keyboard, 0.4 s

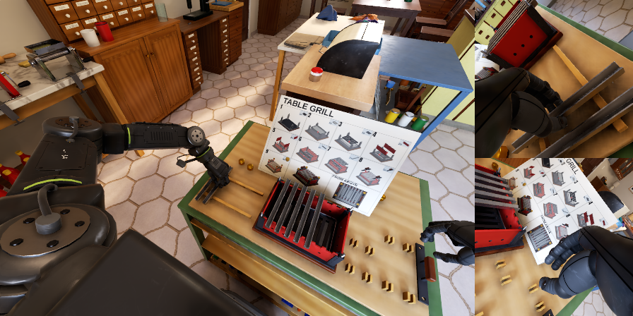R 414 427 125, -1 99 11, -10 -11 99, 18, tips 13 24 104, 20 55 106, 6 55 106, -8 34 55, -18 33 49. L -70 600 400, 1 100 0, -87 1 49, 10, tips 12 -28 105, 20 -51 105, 6 -51 105, -8 -34 52, -18 -33 47. Base. Head 29 49. Camera 641, 0 75 66, 100 0 0

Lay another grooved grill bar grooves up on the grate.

L> a1 r54 x10 ring 0 0 -2 little 0 -1 -2
